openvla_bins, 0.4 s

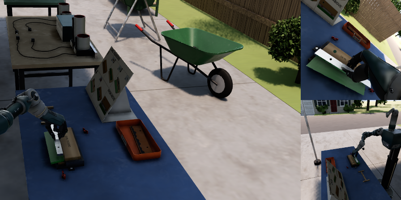R -408 154 1730, -5 89 45, 94 -11 32, 7, tips 16 35 124, 24 57 125, 5 57 125, -10 42 56, -22 42 51. Base. Camera 999, 8 -90 -43

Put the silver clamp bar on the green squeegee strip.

128 133 130 128 125 127 0 128 128 128 128 128 128 128 128 128 128 128 128 128 128 128 128 128 128
